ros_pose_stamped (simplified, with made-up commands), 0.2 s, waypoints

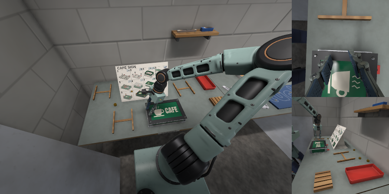R 354 46 108, -8 26 -96, 95 30 0, 42. Base. Head -8 50. Camera -4 123 691, 63 -9 -77, -15 -99 0
pose: {position: {x: 0.3538, y: 0.0459, z: 0.1082}, orientation: {x: -0.585, y: -0.799, z: -0.083, w: 0.111}}
gripper: {position: 0.0420}
base: {forward: 0.0000, left: 0.0000, turn_left: 0.000}
head: {pan: -0.148, tilt: 0.880}

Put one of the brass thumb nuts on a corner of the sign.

pose: {position: {x: 0.3799, y: 0.0926, z: 0.1062}, orientation: {x: -0.544, y: -0.831, z: -0.068, w: 0.096}}
base: {forward: -0.0002, left: -0.0001, turn_left: 0.000}
